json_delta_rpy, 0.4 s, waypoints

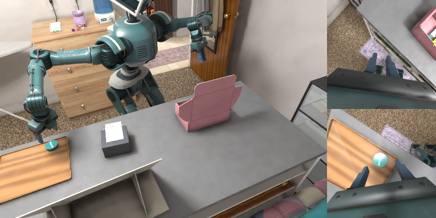R 68 -664 93, -23 -5 -97, -23 97 1, 74. L 373 199 161, 37 0 -93, 0 -100 0, 26. Base. Camera 895 -859 805, -47 59 -66, 80 60 -3

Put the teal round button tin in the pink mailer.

{"right": {"position": {"x": -5.7, "y": -8.3, "z": -4.0}, "rotation": {"roll": -0.2, "pitch": 0.1, "yaw": -0.3}}, "left": {"position": {"x": 0.0, "y": -0.1, "z": -0.3}}}
